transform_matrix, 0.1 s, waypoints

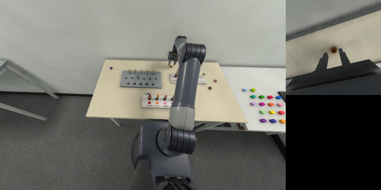R 714 -88 43, 10 0 -99, 0 -100 0, 38. Base. Camera 9 156 664, 50 2 -87, 4 -100 0
matrix: 0.995 -0.002 0.100 0.714 -0.002 -1.000 -0.001 -0.088 0.100 0.001 -0.995 0.043; gripper: 0.038
base: 0.000 0.000 0.000

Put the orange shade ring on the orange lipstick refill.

matrix: 0.996 -0.002 0.087 0.715 -0.002 -1.000 0.004 -0.089 0.087 -0.004 -0.996 0.024
base: 0.000 -0.001 0.001
